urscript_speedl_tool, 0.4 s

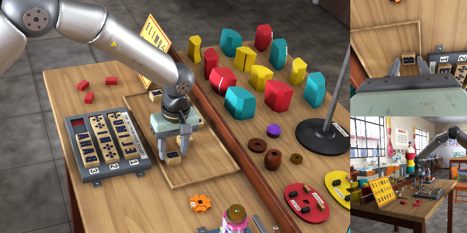R 36 825 899, 0 100 0, -94 0 -35, 47. Base. Camera 1643, 3 62 78, 100 -5 0

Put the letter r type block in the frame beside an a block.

speedl(in_tool([0.000, -0.001, 0.020, 0.00, 0.00, 0.01]), a=5)
rq_move(147)
set_base([0.000, 0.000, 0.000])
